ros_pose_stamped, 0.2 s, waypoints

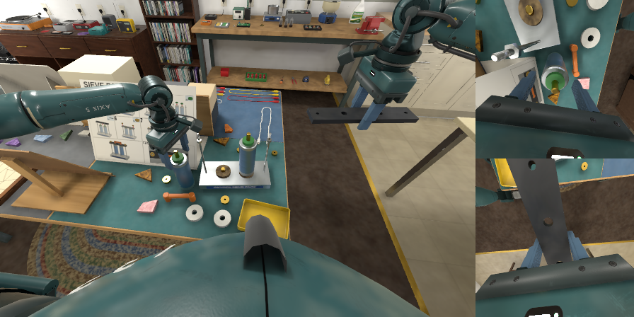R 507 -246 1104, 0 -1 -100, 99 11 0, 47. L 467 229 954, 0 1 -100, -95 32 0, 72. Base. Head 6 49. Camera 107 8 1378, 66 7 -75, 10 -99 0
right_pose: {position: {x: 0.5068, y: -0.2457, z: 1.1042}, orientation: {x: 0.666, y: 0.746, z: -0.001, w: 0.003}}
right_gripper: {position: 0.0473}
left_pose: {position: {x: 0.4675, y: 0.2292, z: 0.9535}, orientation: {x: -0.581, y: 0.814, z: 0.002, w: 0.003}}
left_gripper: {position: 0.0716}
base: {forward: 0.0000, left: 0.0000, turn_left: 0.000}
head: {pan: 0.101, tilt: 0.852}

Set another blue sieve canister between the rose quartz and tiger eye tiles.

right_pose: {position: {x: 0.5066, y: -0.2459, z: 1.1046}, orientation: {x: 0.666, y: 0.746, z: -0.001, w: 0.003}}
right_gripper: {position: 0.0356}
left_pose: {position: {x: 0.4749, y: 0.2159, z: 0.9815}, orientation: {x: -0.599, y: 0.801, z: 0.002, w: 0.003}}
base: {forward: -0.0001, left: -0.0001, turn_left: 0.000}
